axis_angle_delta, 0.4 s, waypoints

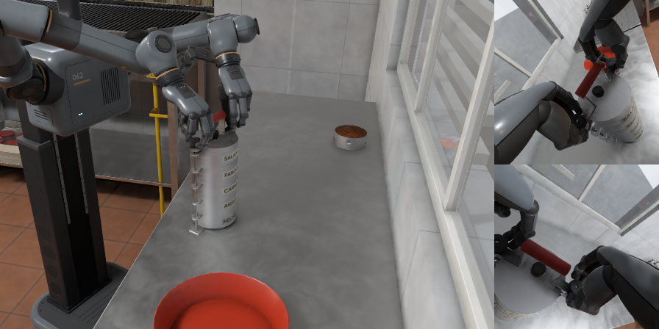R 576 -111 268, 0 0 -100, 99 -14 0, 27, tips 16 25 123, 26 69 124, 6 68 124, -14 43 56. L 578 38 267, 0 0 -100, -86 51 0, 27, tips 18 -25 124, 25 -68 125, 6 -68 124, -13 -42 57. Base. Camera 1217 -934 764, -45 75 -47, 85 53 3

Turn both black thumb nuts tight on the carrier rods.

right position: -0.1 -0.1 -0.1; rotation: 0.01 0.00 1.00 41.8; gripper: 3.1; thumb: 0.0 -0.1 0.0; index: 0.0 0.2 0.1; middle: 0.0 0.2 0.1; ring: 0.0 -0.1 0.5
left position: 0.0 -0.2 0.0; rotation: 0.01 0.00 1.00 42.5; gripper: 3.2; thumb: -0.1 0.2 0.0; index: 0.0 -0.4 0.0; middle: 0.0 -0.2 0.0; ring: 0.0 0.2 0.6
base: 0.0 0.0 0.0
